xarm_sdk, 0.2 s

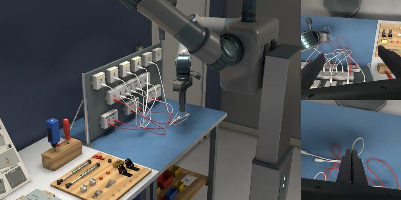R 390 -39 1022, 0 -1 -100, 0 100 -1, 3. L 369 158 1468, 0 0 -100, -21 98 0, 128. Base. Camera -575 1731 1909, 51 -77 -38, -84 -55 -1
right.set_servo_cartesian([389.9, -38.6, 1021.9, -179.6, 0.0, -179.9])
right.set_gripper_position(17)
left.set_servo_cartesian([369.4, 158.0, 1468.1, -179.8, 0.1, -167.7])
left.set_gripper_position(850)
base.move(0.0, 0.0, 0.0)

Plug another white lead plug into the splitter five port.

right.set_servo_cartesian([370.4, 7.8, 959.8, -180.1, 0.3, -179.9])
right.set_gripper_position(0)
left.set_servo_cartesian([369.3, 158.3, 1468.0, -179.9, 0.1, -167.7])
base.move(-0.2, 0.1, 0.0)
